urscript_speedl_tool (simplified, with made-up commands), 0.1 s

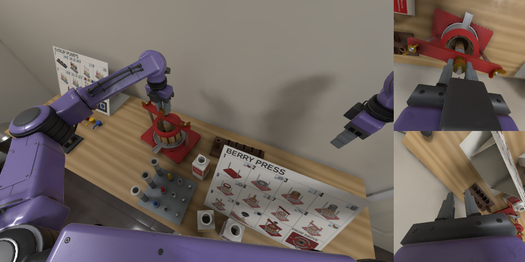R 435 403 255, 0 100 0, -82 0 -57, 26. L -141 496 471, 0 100 0, -90 0 45, 31. Base. Head 6 54. Camera 725, 0 81 58, 100 0 0

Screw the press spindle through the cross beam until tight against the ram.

right: speedl(in_tool([0.000, 0.000, 0.000, 0.00, 0.00, 0.00]), a=5)
right: rq_move(183)
left: speedl(in_tool([-0.001, -0.003, 0.003, 0.01, 0.00, -2.04]), a=5)
left: rq_move(130)
set_base([0.000, 0.000, 0.00])
set_head([0.00, 0.00])
